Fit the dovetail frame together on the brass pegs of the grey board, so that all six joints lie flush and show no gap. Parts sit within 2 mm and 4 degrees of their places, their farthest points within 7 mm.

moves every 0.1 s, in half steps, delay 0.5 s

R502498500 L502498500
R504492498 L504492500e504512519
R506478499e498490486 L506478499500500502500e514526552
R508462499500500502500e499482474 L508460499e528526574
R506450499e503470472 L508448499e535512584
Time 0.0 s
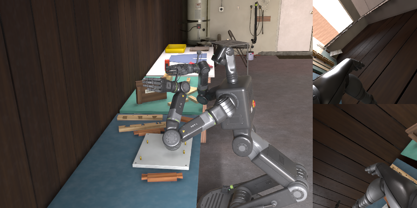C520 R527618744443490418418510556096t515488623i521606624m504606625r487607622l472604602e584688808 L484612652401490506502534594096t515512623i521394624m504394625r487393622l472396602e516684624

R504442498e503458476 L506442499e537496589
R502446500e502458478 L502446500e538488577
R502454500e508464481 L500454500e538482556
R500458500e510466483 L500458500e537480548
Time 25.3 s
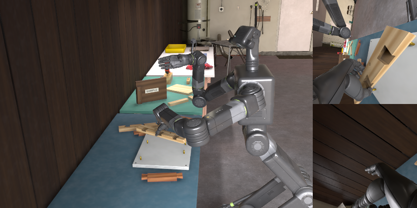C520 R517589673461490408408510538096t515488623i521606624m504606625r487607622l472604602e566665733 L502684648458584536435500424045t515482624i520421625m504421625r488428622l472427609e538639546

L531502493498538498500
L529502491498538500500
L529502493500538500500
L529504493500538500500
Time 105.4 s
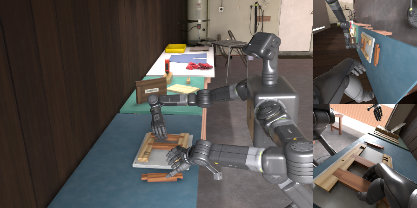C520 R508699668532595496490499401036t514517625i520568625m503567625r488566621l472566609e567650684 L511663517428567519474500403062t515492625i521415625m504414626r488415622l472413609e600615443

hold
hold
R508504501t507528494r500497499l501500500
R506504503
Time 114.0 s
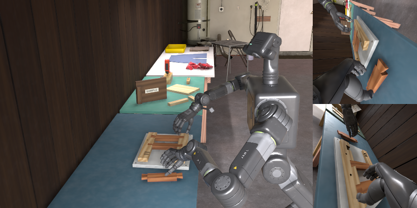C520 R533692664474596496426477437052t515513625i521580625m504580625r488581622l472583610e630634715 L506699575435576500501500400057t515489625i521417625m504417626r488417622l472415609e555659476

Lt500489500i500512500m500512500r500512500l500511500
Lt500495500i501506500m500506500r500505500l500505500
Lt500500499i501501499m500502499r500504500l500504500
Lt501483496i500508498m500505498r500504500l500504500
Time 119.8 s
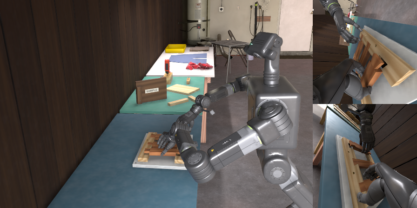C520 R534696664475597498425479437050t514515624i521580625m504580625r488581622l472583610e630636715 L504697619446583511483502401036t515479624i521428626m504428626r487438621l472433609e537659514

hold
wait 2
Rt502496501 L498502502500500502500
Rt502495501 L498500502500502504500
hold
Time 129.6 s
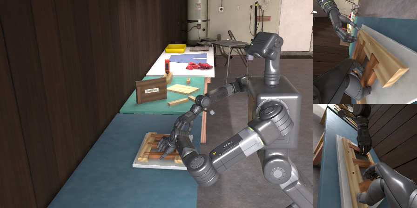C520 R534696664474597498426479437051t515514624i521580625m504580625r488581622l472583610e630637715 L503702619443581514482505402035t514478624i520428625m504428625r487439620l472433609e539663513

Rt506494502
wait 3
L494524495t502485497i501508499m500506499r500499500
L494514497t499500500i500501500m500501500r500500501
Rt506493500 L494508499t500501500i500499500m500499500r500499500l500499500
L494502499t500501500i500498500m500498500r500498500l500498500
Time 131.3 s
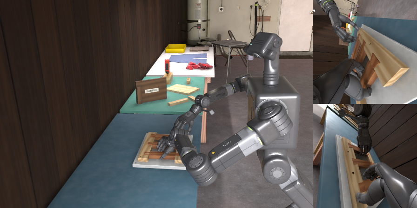C520 R533696664474597498425479437051t516513624i521580625m504580625r488581622l472583610e630637715 L503702618445582512483503402049t514485624i520421625m503421625r487430621l472424610e539661513

L534512467
L514514485
Rt504494501 L502514496
L498514500
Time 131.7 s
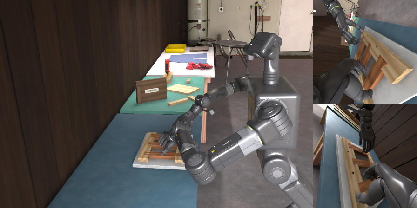C520 R533696664474597498425479437051t516514624i521580625m504580625r488581622l472583610e630636715 L508694614445582512483503402053t514487624i521419625m504419625r487419621l473418610e539660507

Rt504495502 L498516500
L496520500
L496524500
L494528499
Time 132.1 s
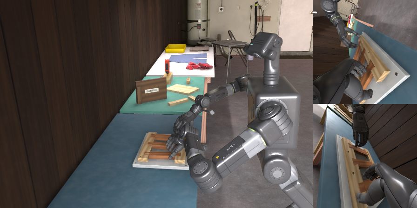C520 R533696664474597498425479437051t515514624i521580625m504580625r488581622l472583610e630636715 L515696608444582513483504402053t514487624i521420625m504419625r487419621l473418610e542662502

L494532499i502498501
Rt505494500
L492528495i503496501
Rt506493500 L492520497
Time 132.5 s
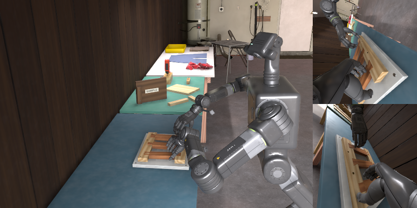C520 R534696664474597498425479437050t515514625i521580625m504580625r488581622l472583610e630637715 L515697609444582514483505402052t514487624i520421625m504419625r487419621l473418610e543663502

L492510497i504495502
L492500499
L494490501i505496501
L491482507
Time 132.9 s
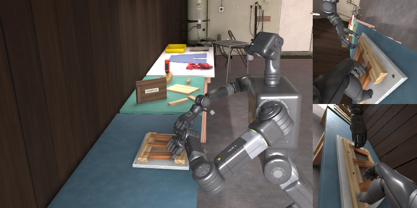C520 R534696664474597498426479437050t514514625i521580625m504580625r488581622l472583610e630637715 L515698609444581516482507402051t514487624i518422624m504419625r487419621l473418610e543664501

L486474515i502499500
Rt505495501 L470476535498502500500i498502499
L453484557496504500500
L438492574496506502500
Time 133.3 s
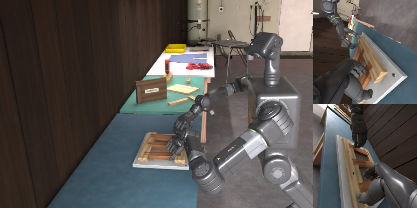C520 R533696664474597498425479437051t515513624i521580625m504580625r488581622l472583610e630637715 L515697608445582514483505402053t514487624i521419626m504419625r487419621l473418610e542663502

L431496581496508502500i499501500
L431498581496508502500
Rt504495501 L431498579496508502500
L442506566
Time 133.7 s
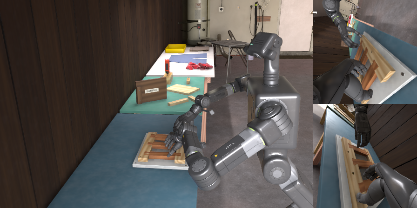C520 R533696664474597498425479437051t515513624i521580625m504580625r488581622l472583610e630637715 L511692613445582513482503402053t514487624i523418625m504419625r487419621l473418610e538659509

L459514548
L475518525500502500500
L487518509e500496514
L494518501
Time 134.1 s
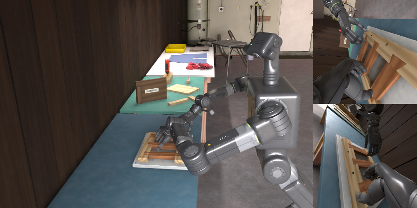C520 R533696664474597498425479437051t516514624i521580625m504580625r488581622l472583610e630636715 L497691630445582512477499403053t514487624i521420625m504419625r487419621l473418610e533652528

Rt503494501 L496520498
L498522498
L496530498
L494534497i502498501
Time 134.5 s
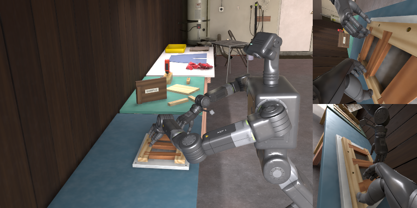C520 R533696664474597498425479437050t516514624i521580625m504580625r488581622l472583610e630636715 L490694639445583513475498403053t514487624i521420625m504419625r487419621l473418610e533651537

L496532498
L494532495
L495530493i503495501
L493520493
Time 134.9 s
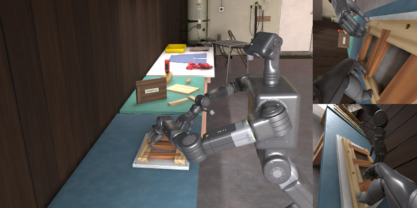C520 R534696664474597498425479437050t515514624i521580625m504580625r488581622l472583610e630636715 L490696639445582514474499403052t514487624i520421625m504419625r487419621l473418610e534652537

Rt505494501 L492510495i503494501
L494500497i504494501
L496490500i504495501
L497480506i504496501
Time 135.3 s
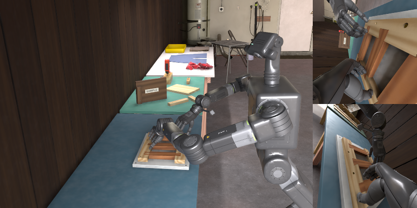C520 R534696664474597498426479437050t514514624i521580625m504580625r488581622l472583610e630637715 L490697639444582516474501403051t514487624i519423625m504419625r487419621l473418610e534653537

L498474514498502500500i501499500
L504478539498506500500i498503499e498476536
L507486567500512500500e501460564
L507492587500514500500e509452587
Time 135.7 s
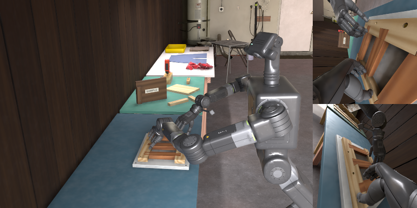C520 R533696664474597498425479437051t515514624i521580625m504580625r488581622l472583610e630637715 L490696638445582514475499403053t514487624i521419625m504419625r487419621l473418610e534652537

L504498593500514500500e523464599
L503506579500512500500e534486592
L502514555500508500500
Rt503494502 L501516528
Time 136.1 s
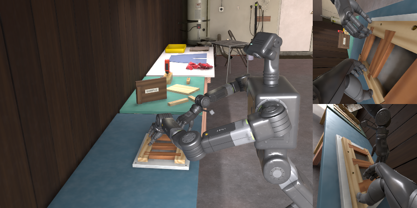C520 R533696664474597498425479437051t515514624i521580625m504580625r488581622l472583610e630636715 L491692644446583515472498404053t514487624i522418625m504419625r487419621l473418610e533647544

L499516508502502500500
L496518500
Rt503493501 L496522500
L496522502
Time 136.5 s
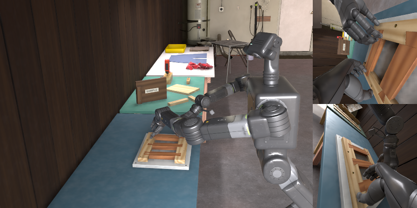C520 R533696664474597498425479437050t516515624i521580625m504580625r488581622l472583610e630636715 L492692662447583519463498407053t514487624i521419625m504419625r487419621l473418610e539642563

Rt503493500 L494528497498500500500i501499501
L494534495
L494536497
Rt504492500 Li502497501
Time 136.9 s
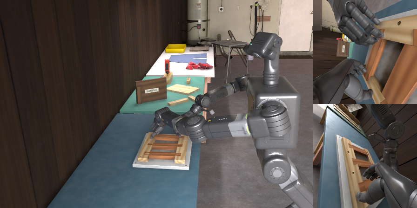C520 R533696664474597498425479437050t515514625i521580625m504580625r488581622l472583610e630636715 L493695664447582521461499408053t514487624i521420625m504419625r487419621l473418610e541644565

hold
L491518493i503494502
L491508493i503493502
Rt505493501 L492498497i504493501
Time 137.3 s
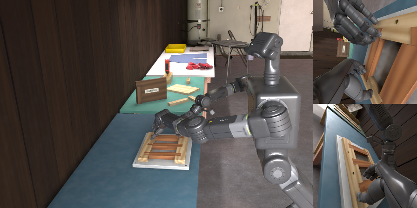C520 R534696664474597498425479437050t515514624i521580625m504580625r488581622l472583610e630637715 L493697665447582523461500408051t514487624i519423625m504419625r487419621l473418610e542645566

L494490499i504494501
L496484500i504496500
L496482500i501500500e492478497
L496488498i498503499
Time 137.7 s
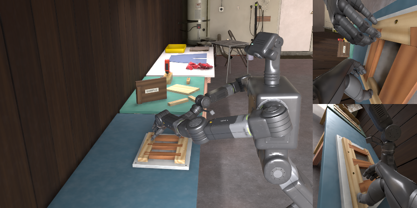C520 R534696664474597498425479437051t514514624i521580625m504580625r488581622l472583610e630637715 L493697665447582523461501408052t514487624i519422625m504419625r487419621l473418610e542645565

L498494500i498503499
hold
Rt503494502 Li499501500
hold
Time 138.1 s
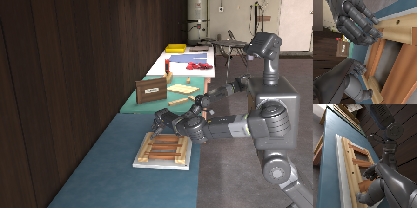C520 R533696664474597498425479437051t516514624i521580625m504580625r488581622l472583610e630636715 L493695664447582521461499408055t514487624i523416626m504419625r487419621l473418610e541643565

hold
hold
L496502500
L494504501
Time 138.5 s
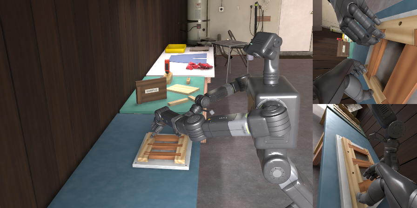C520 R533696664474597498425479437051t516514624i521580625m504580625r488581622l472583610e630636715 L493693664447582521461498408053t514487624i521419625m504419625r487419621l473418610e540642565

Rt503493500 L492506501
Rt503492500
hold
Rt502492501
hold
L496500498
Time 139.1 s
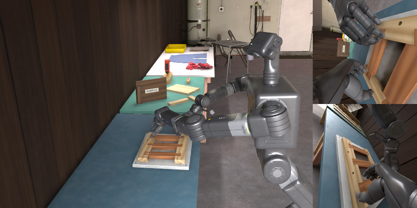C520 R533696664474597498425479437050t516514625i521580625m504580625r488581622l472583610e630636715 L492694664447582521461498408053t514487624i521419625m504419625r487419621l473418610e541642566

L496500485
L491498471
L486494446500498500500
L486492424
R500528498 L492492407500496498500
